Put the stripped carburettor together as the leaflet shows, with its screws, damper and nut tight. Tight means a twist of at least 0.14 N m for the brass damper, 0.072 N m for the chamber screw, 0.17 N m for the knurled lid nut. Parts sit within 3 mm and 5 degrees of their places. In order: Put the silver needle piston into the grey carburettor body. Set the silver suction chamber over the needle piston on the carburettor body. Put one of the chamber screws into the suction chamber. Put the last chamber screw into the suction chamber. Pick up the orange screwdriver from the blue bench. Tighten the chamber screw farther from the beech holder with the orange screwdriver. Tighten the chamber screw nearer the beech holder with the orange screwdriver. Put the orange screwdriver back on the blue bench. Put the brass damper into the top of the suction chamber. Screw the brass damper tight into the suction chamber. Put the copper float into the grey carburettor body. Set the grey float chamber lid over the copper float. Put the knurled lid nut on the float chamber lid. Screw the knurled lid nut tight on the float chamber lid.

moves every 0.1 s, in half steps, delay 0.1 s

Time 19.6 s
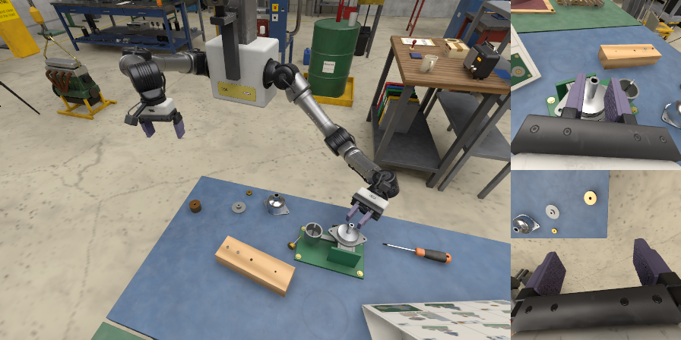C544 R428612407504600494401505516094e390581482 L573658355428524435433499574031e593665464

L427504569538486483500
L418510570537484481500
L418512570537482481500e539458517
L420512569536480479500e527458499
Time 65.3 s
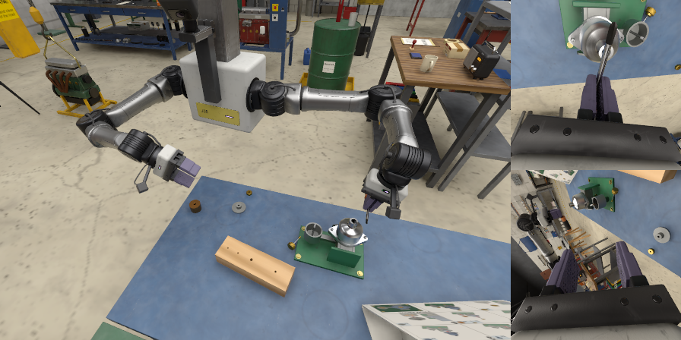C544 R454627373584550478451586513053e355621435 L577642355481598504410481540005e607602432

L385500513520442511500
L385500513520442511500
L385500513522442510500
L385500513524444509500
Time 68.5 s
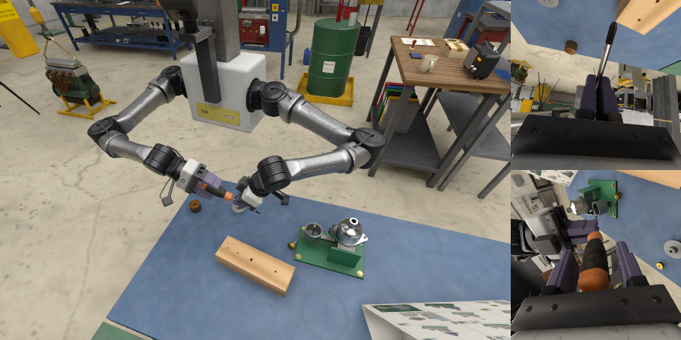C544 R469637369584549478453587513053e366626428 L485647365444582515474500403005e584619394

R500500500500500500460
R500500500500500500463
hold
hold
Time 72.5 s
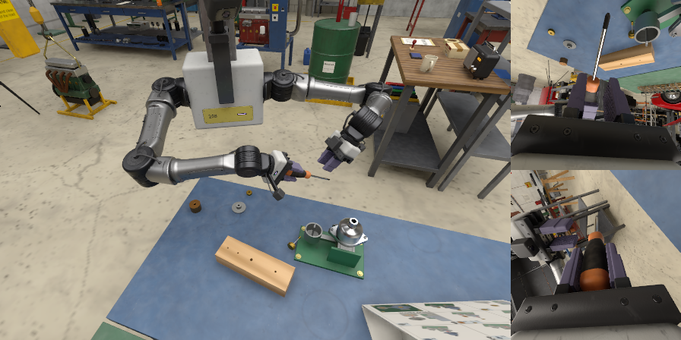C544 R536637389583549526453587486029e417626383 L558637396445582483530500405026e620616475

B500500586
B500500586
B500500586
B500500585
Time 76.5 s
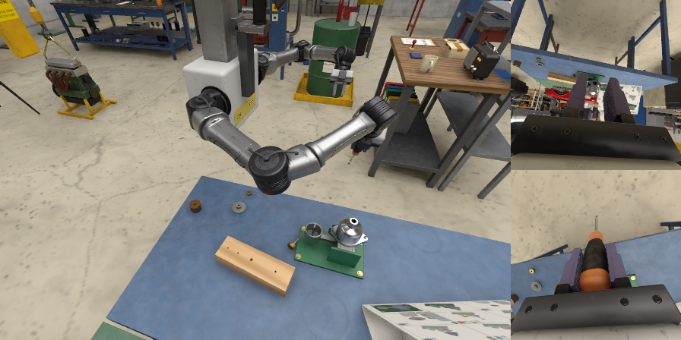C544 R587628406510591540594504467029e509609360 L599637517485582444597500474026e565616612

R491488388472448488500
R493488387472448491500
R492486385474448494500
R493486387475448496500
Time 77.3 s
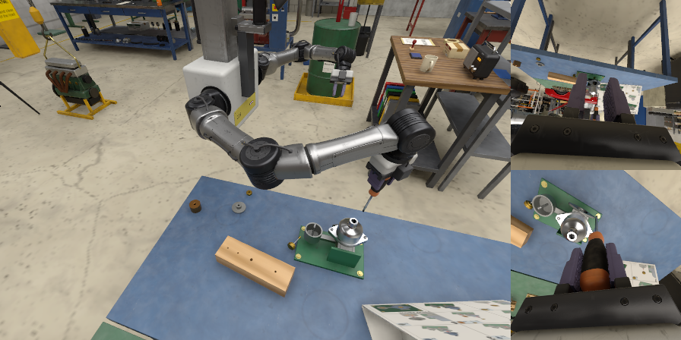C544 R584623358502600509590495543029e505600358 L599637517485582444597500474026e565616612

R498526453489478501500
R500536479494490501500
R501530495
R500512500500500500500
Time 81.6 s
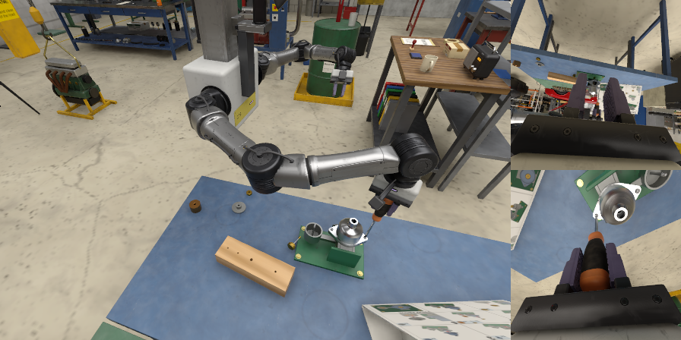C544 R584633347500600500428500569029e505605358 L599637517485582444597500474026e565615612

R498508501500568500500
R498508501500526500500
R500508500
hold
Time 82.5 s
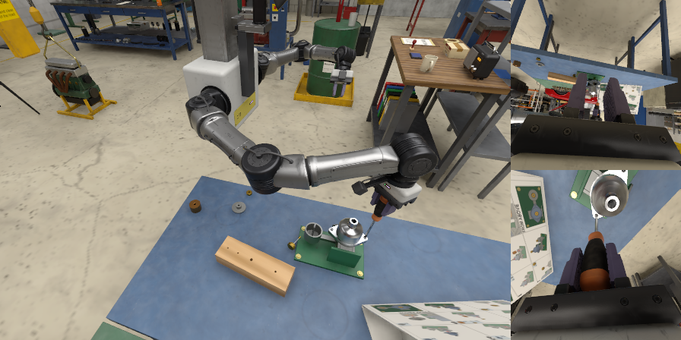C544 R584632347500600500459500591029e505605358 L599637517485582444597500474026e565615612

R503498501500384500500
R503500501500380500500
R503500501500378500500
R503498501500378500500
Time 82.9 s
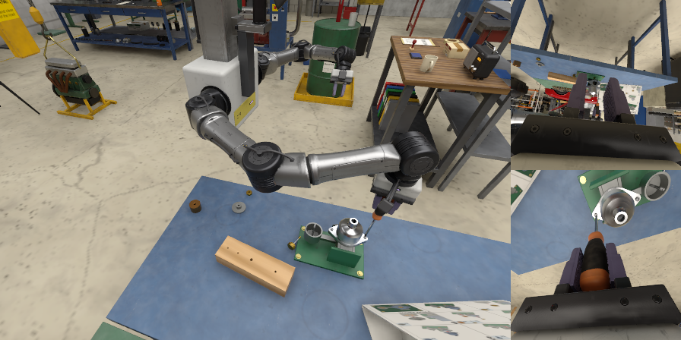C544 R584632347499600500407499537029e506604358 L599637517485582444597500474026e565615612

R501498502500378500500
R501498502500378500500
R501500502502378499500
R501500502502380499500
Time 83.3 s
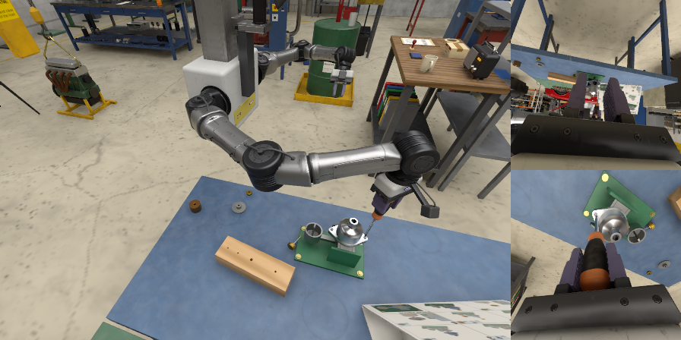C544 R584632347499600500413499450029e506604358 L599637517485582444597500474026e565615612

R499500503500380500500
R498500501500378500500
R498500501500378500500
R498498501502380499500
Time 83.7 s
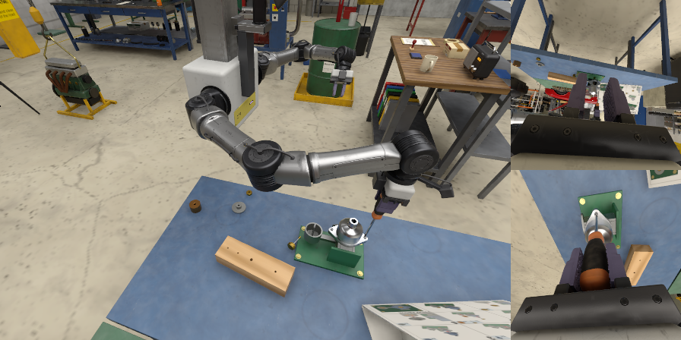C544 R584632348499600500485500401029e505603358 L599637517485582444597500474026e565615612

R498498501502378499500
R500500500500378500500
R499500498500380500500
R497500499500378500500
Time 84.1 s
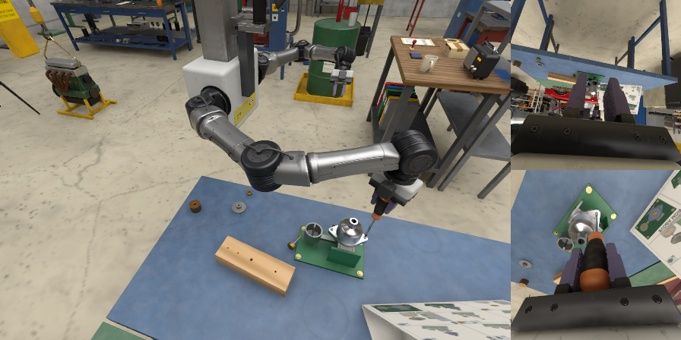C544 R584632348500600500567500426029e505603358 L599637517485582444597500474026e565615612

R497500499500378500500
R499500498500378500500
R499500498500378500500
R499500498500388500500
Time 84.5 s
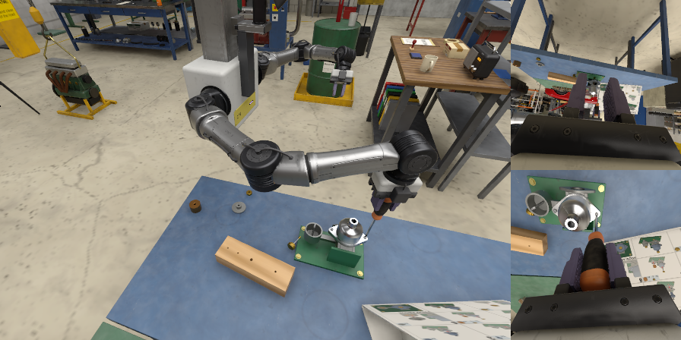C544 R584632348500600500600500507029e504603357 L599637517485582444597500474026e565615612

R499500498500428500500
hold
R500498500
hold
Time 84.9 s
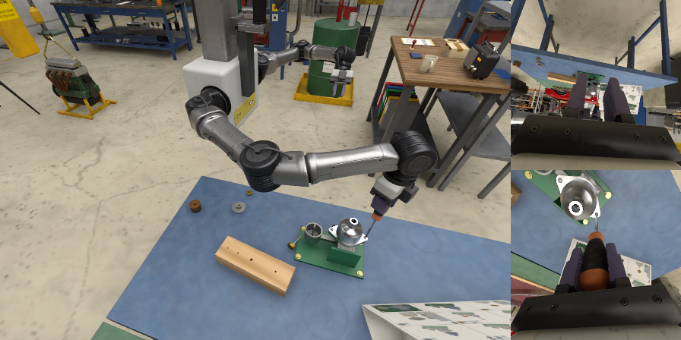C544 R584632347500600500582500557029e504603357 L599637517485582444597500474026e565615612

R500500500500500500500
R500508500
R501514502500508500500
R501512502500548500500
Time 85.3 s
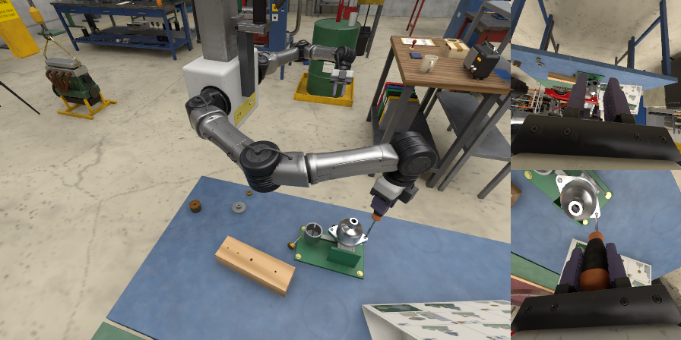C544 R584632347500600500582500557029e504603357 L599637517485582444597500474026e565615612

R501508502500594500500
R501508502500618500500
R501506502498622501500
R500506500500622500500
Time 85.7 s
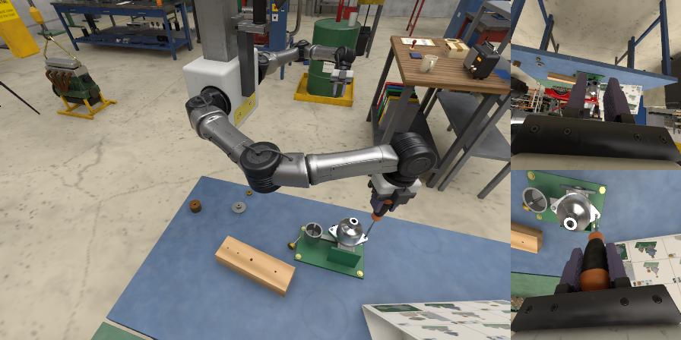C544 R584633348500600500600500493029e504604357 L599637517485582444597500474026e565615612

R500506500500622500500
R500506500500622500500
R500506500498624501500
R500506500498624501500e503496501
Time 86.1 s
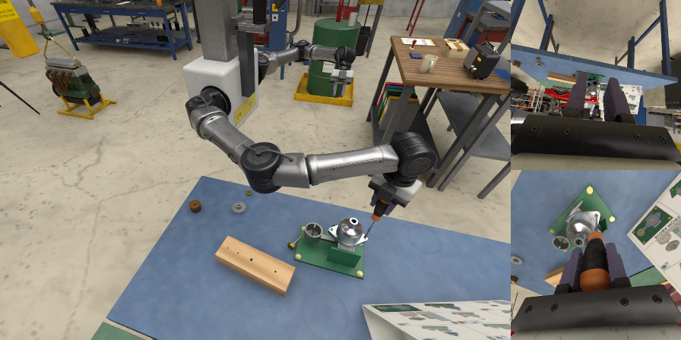C544 R584633348501600500557500418029e504604358 L599637517485582444597500474026e565615612

R500506500500622500500
R499506498500622500500
R499506498501622502500
R501506497501622502500
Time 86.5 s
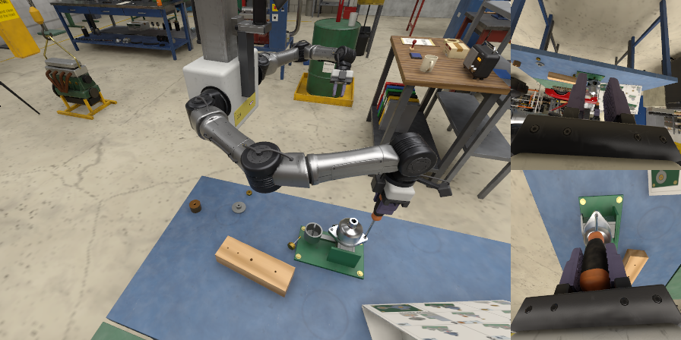C544 R584633347501600500472500404029e505604358 L599637517485582444597500474026e565616612

R500506500499622503500
R498506501498624501500
R497506499500624500500
R498506497500622500500
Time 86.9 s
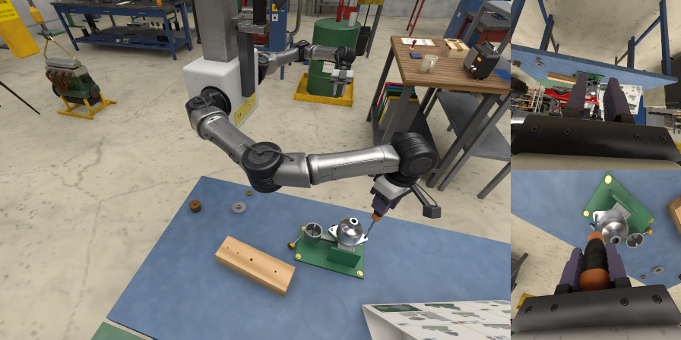C544 R585633347500600499407500462029e505604358 L599637517485582444597500474026e565616612

R499506498501622502500
R498506501500622500500
R498506501500622500500
R498506501500624500500
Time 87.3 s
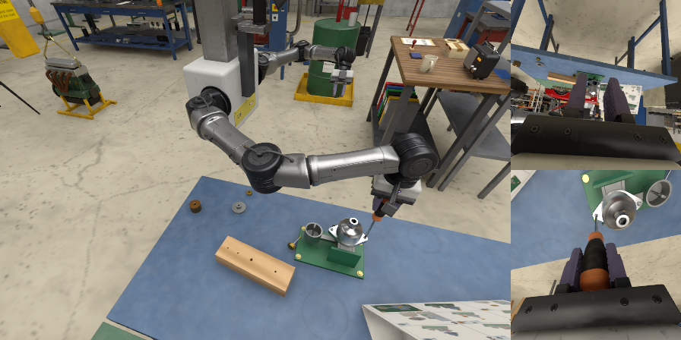C544 R584633347500600500412500548029e505605358 L599637517485582444597500474026e565616612

R498506501500616500500
R498498501500572500500
R500490500500520500500
R500488500500456500500
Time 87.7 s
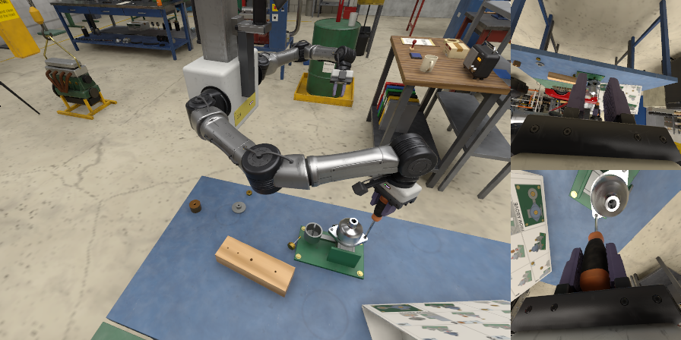C544 R584633347500600500460500591029e505605358 L599637517485582444597500474026e565616612

R502492499500406500500
R502498499500384500500
R503500501500380500500
R503500501500378500500
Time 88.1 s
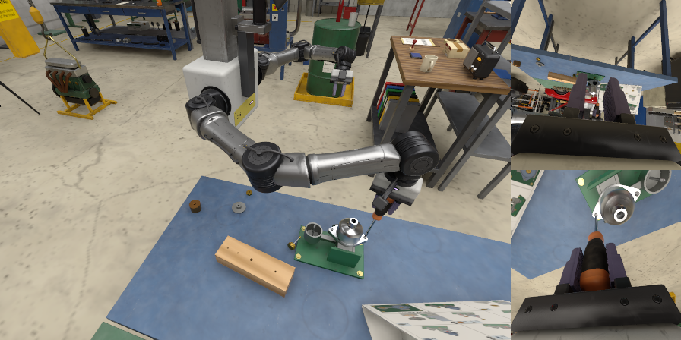C544 R584632347500600500412500547029e505604358 L599637517485582444597500474026e565616612

R503498501500378500500
R501498502500380500500
R501500502500380500500
R499500503500378500500
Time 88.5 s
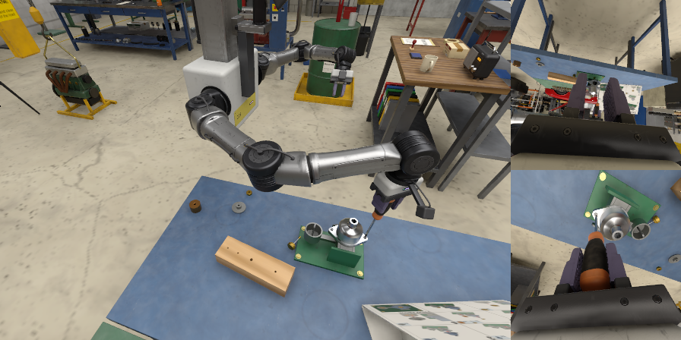C544 R584632347500600500408500461029e506604358 L599637517485582444597500474026e565616612

R499500503500378500500
R501500502502378499500
R501500502502380499500
R498498501500380500500
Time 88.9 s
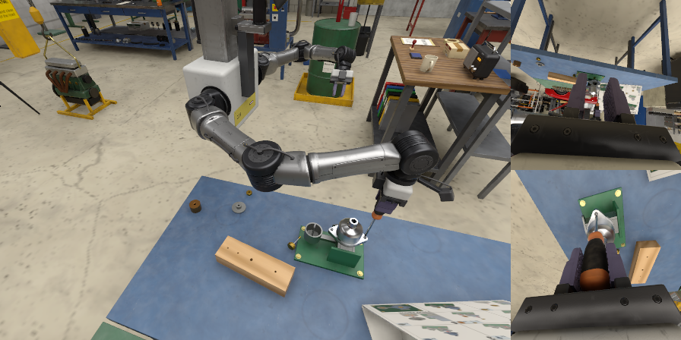C544 R585632348500600500474500404029e505603358 L599637517485582444597500474026e565616612

R498498501500378500500
R498500501500378500500
R498500501500378500500
R497500499500378500500
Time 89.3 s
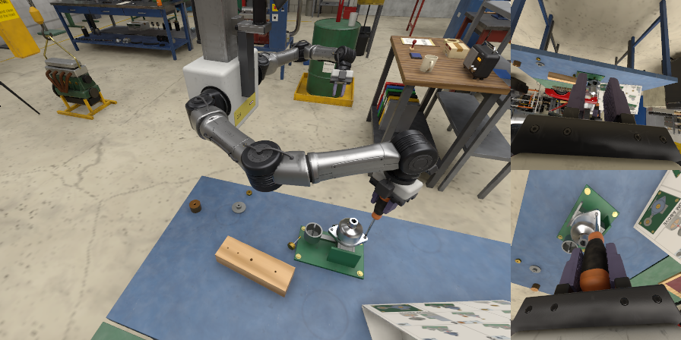C544 R584632348500600500559500419029e505603358 L599637517485582444597500474026e565616612

R499500498500380500500
R499500498500378500500
R497498499500378500500
R497498499500378500500
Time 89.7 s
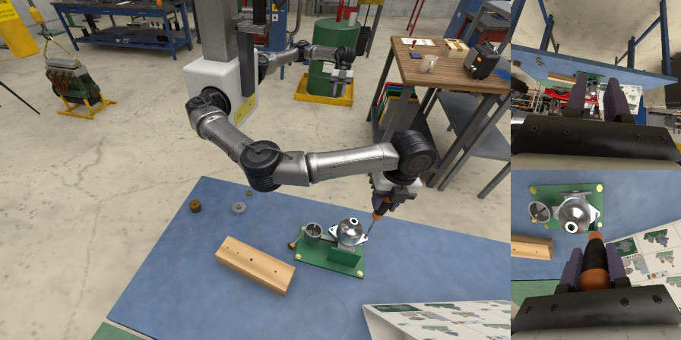C544 R584632348500600500600500496029e504603358 L599637517485582444597500474026e565616612

R499500498501388502500
R501500497501428502500
hold
hold
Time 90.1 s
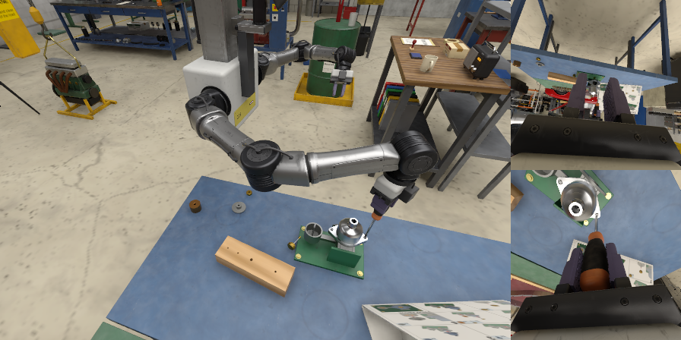C544 R584632347500600500582500557029e504603358 L599637517485582444597500474026e565616612

R500500500499500498500
hold
R500500500500500500500
R500500500
R500508500
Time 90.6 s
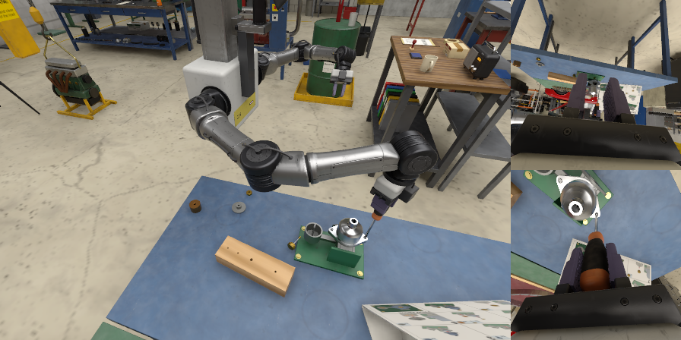C544 R584632347500600500582500557029e504603357 L599637517485582444597500474026e565616612

R500514500500508500500
R498512501500548500500
R500508500500594500500
R501506502500618500500
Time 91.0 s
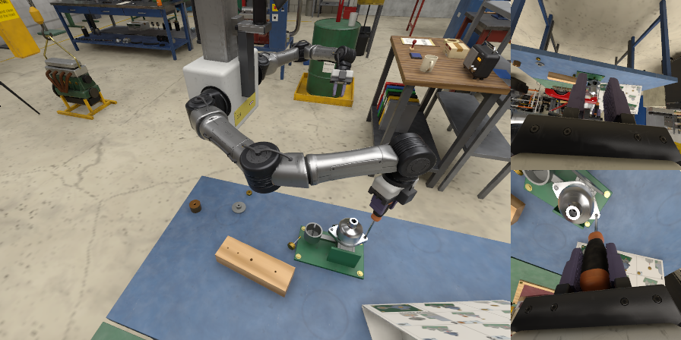C544 R584633348500600500593499536029e504603357 L599637517485582444597500474026e565616612

R501506502498622501500
R501506502498622501500
R500506500500622500500
R500506500500622500500
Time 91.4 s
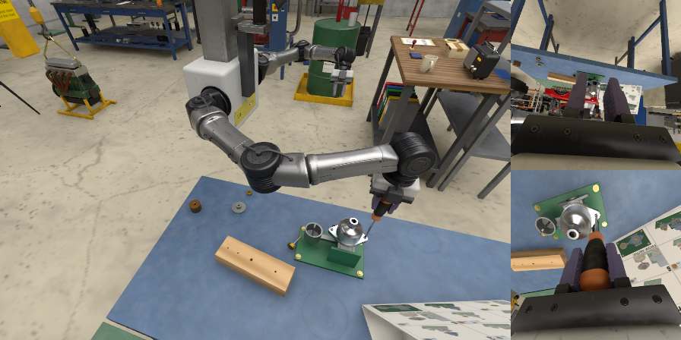C544 R584633348500600500587500451029e504604357 L599637517485582444597500474026e565616612

R500506500500622500500
R500506500501622502500e498498501
R502506499501622502500
R500506500501622502500
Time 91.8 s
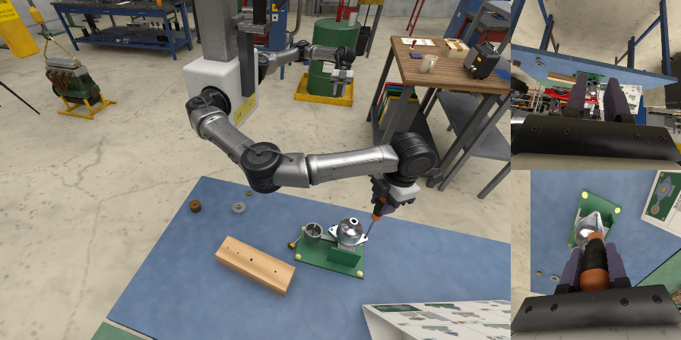C544 R584633348501600500516500401029e504604358 L599637517485582444597500474026e565615612

R500506500498622501500
R500506500500622500500
R499506498500624500500
R499506498500622500500
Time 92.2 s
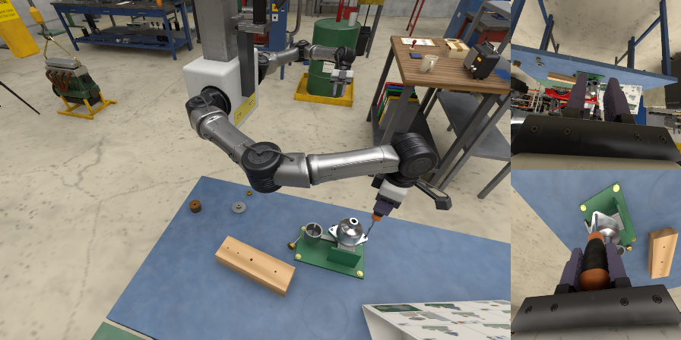C544 R585633347500600500433500426029e505604358 L599637517485582444597500474026e565615612

R499506498500622500500
R499506498500622500500
R497506499500622500500
R498506501500622500500
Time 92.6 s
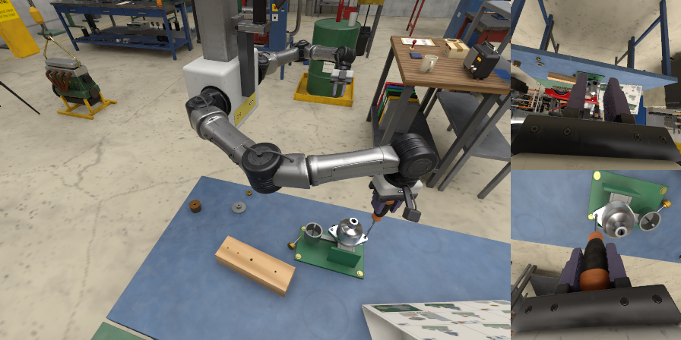C544 R584633347500600500400500506029e505605358 L599637517485582444597500474026e565615612

R498506501500622500500
R498506501501622502500
R498506501500614500500
R498498501500574500500
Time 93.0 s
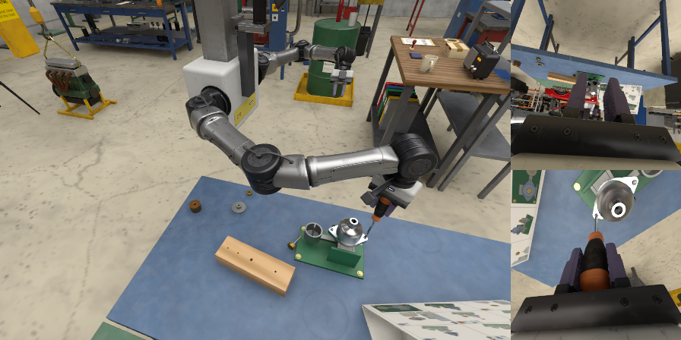C544 R584633347500600500442500581029e505605358 L599637517485582444597500474026e565615612

R500490500500520500500
R502488499500456500500
R502492499500406500500
R502498499500384500500
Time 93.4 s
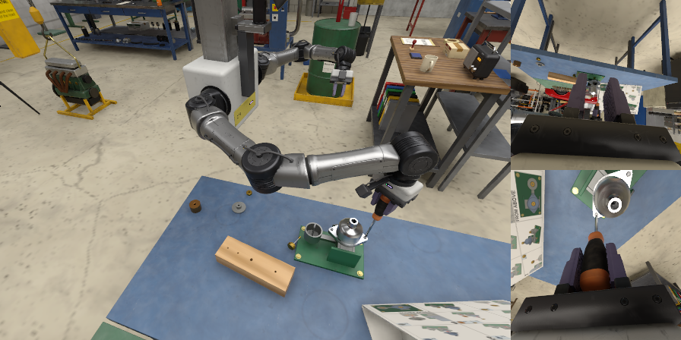C544 R584632347500600500440500580029e505605358 L599637517485582444597500474026e565615612

R501500502500380500500
R501500502500378500500
R503500501500378500500
R503500501500378500500
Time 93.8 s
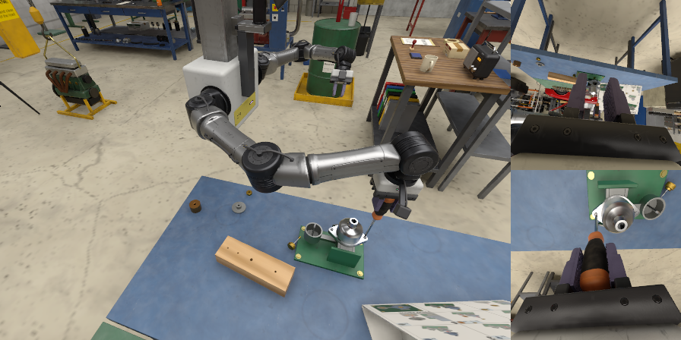C544 R584632347500600500400500504029e505604358 L599637517485582444597500474026e565615612

R501498502500380500500
R501498502499378498500
R501500502499378498500
R499500503500380500500
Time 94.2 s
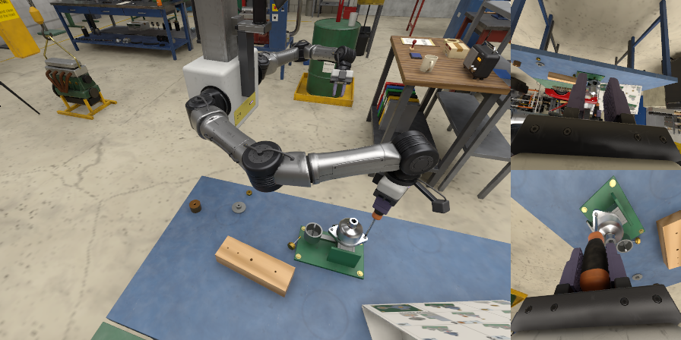C544 R585632347500600500435500424029e505604358 L599637517485582444597500474026e565615612

R499498503500380500500
R498498501500378500500
R498500501500378500500
R498500501500378500500
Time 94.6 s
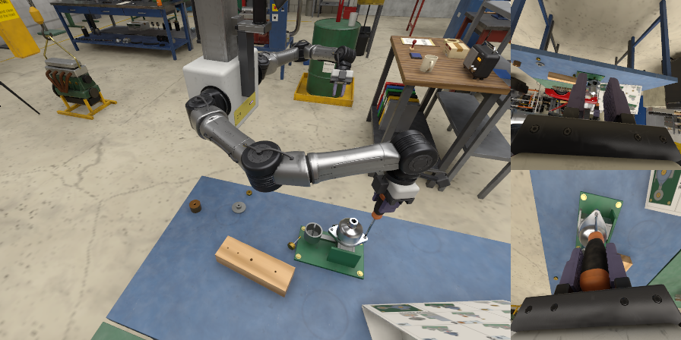C544 R584632348500600500518500402029e505603358 L599637517485582444597500474026e565615612

R498500501500378500500
R497500499500378500500
R499500498500380500500
R499500498500380500500
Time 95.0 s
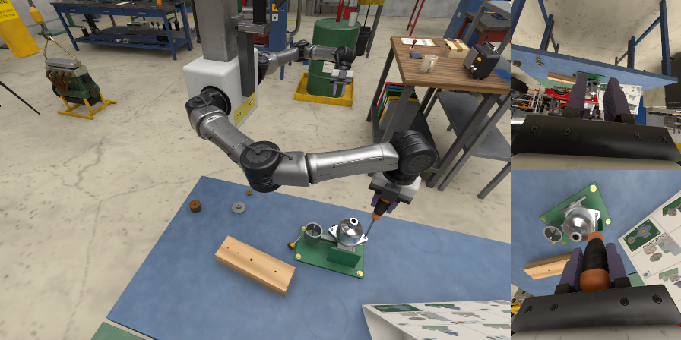C544 R584632348501600500588499453029e504603357 L599637517485582444597500474026e565615612

R499500498501378502500
R499500498500378500500
R499498498500388500500
R499498498500428500500
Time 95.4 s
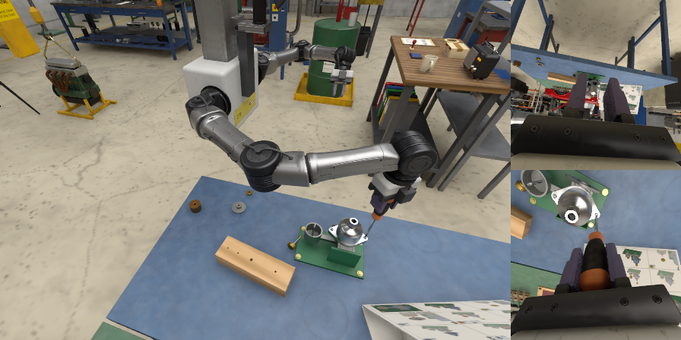C544 R584632348500600500592499538029e504603357 L599637517485582444597500474026e565615612

hold
R500500500500496500500
hold
R500502500
R500510500
